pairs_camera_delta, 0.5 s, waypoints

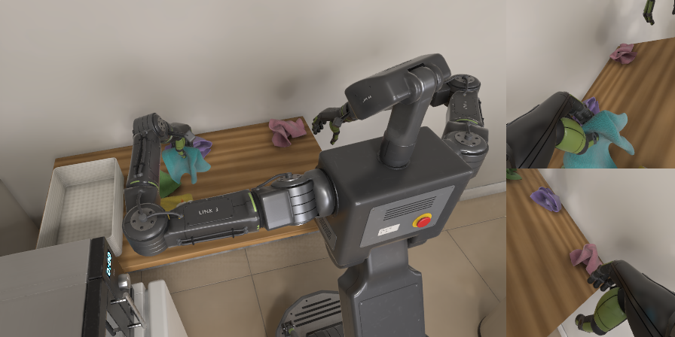R 253 -116 1300, -2 66 75, -68 -56 48, 57, tips 15 11 124, 21 83 126, 4 83 126, -12 83 122, -28 85 109. L -209 -52 1149, 6 65 76, -29 74 -61, 8, tips 12 -35 124, 22 -58 126, 5 -58 126, -12 -54 122, -27 -52 109. Base. Camera 1863, -3 -71 -71

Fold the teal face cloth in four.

R: position x=+0 y=+0 z=+0 thumb thumb_x=+0 thumb_y=-1 thumb_z=+0 index index_x=+0 index_y=+0 index_z=+0 middle middle_x=+0 middle_y=+1 middle_z=+0 ring ring_x=-1 ring_y=+0 ring_z=+0 little little_x=+0 little_y=+0 little_z=+0 | L: position x=-46 y=+5 z=-8 rotation rx=-0.5 ry=-11.2 rz=-11.1 grip=-8 thumb thumb_x=+5 thumb_y=-22 thumb_z=-8 index index_x=-1 index_y=+12 index_z=-5 middle middle_x=+0 middle_y=+9 middle_z=-4 ring ring_x=+0 ring_y=+3 ring_z=-1 little little_x=+0 little_y=+0 little_z=+0 | base forward=+0 left=+0 turn_left=+0.0
